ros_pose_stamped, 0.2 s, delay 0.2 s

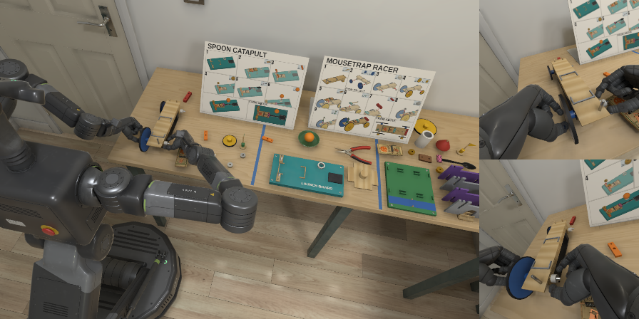R 381 -213 60, -2 85 -53, 99 -4 -10, 15, tips 15 26 124, 15 68 125, 7 43 71, -10 42 62, -22 40 55. L 380 -104 62, 0 -47 -88, -100 1 0, 5, tips 15 -32 125, 16 -61 126, 6 -43 74, -10 -40 66, -22 -39 59. Base. Camera -276 -606 1023, 55 9 -83, 19 -98 2
right_pose: {position: {x: 0.3808, y: -0.2128, z: 0.0601}, orientation: {x: -0.647, y: -0.588, z: -0.318, w: 0.367}}
right_gripper: {position: 0.0152}
right_thumb: {thumb_x: 0.0150, thumb_y: 0.0255, thumb_z: 0.1242}
right_index: {index_x: 0.0150, index_y: 0.0682, index_z: 0.1253}
right_middle: {middle_x: 0.0066, middle_y: 0.0433, middle_z: 0.0709}
right_ring: {ring_x: -0.0099, ring_y: 0.0416, ring_z: 0.0622}
right_little: {little_x: -0.0216, little_y: 0.0402, little_z: 0.0554}
left_pose: {position: {x: 0.3802, y: -0.1035, z: 0.0618}, orientation: {x: 0.684, y: -0.688, z: 0.171, w: 0.172}}
left_gripper: {position: 0.0051}
left_thumb: {thumb_x: 0.0154, thumb_y: -0.0321, thumb_z: 0.1248}
left_index: {index_x: 0.0158, index_y: -0.0610, index_z: 0.1256}
left_middle: {middle_x: 0.0062, middle_y: -0.0434, middle_z: 0.0745}
left_ring: {ring_x: -0.0096, ring_y: -0.0404, ring_z: 0.0657}
left_little: {little_x: -0.0216, little_y: -0.0392, little_z: 0.0595}
base: {forward: 0.0000, left: 0.0000, turn_left: 0.000}

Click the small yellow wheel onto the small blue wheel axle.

right_pose: {position: {x: 0.3798, y: -0.2347, z: 0.0852}, orientation: {x: -0.647, y: -0.588, z: -0.318, w: 0.367}}
right_gripper: {position: 0.0153}
right_thumb: {thumb_x: 0.0151, thumb_y: 0.0260, thumb_z: 0.1242}
right_index: {index_x: 0.0148, index_y: 0.0686, index_z: 0.1252}
right_middle: {middle_x: 0.0066, middle_y: 0.0435, middle_z: 0.0739}
right_ring: {ring_x: -0.0099, ring_y: 0.0416, ring_z: 0.0642}
right_little: {little_x: -0.0205, little_y: 0.0388, little_z: 0.0589}
left_pose: {position: {x: 0.3813, y: -0.0995, z: 0.0616}, orientation: {x: 0.684, y: -0.688, z: 0.172, w: 0.172}}
left_gripper: {position: 0.0053}
left_thumb: {thumb_x: 0.0155, thumb_y: -0.0319, thumb_z: 0.1248}
left_index: {index_x: 0.0158, index_y: -0.0611, index_z: 0.1257}
left_middle: {middle_x: 0.0060, middle_y: -0.0436, middle_z: 0.0746}
left_ring: {ring_x: -0.0097, ring_y: -0.0404, ring_z: 0.0656}
left_little: {little_x: -0.0210, little_y: -0.0392, little_z: 0.0600}
base: {forward: 0.0000, left: -0.0001, turn_left: 0.000}
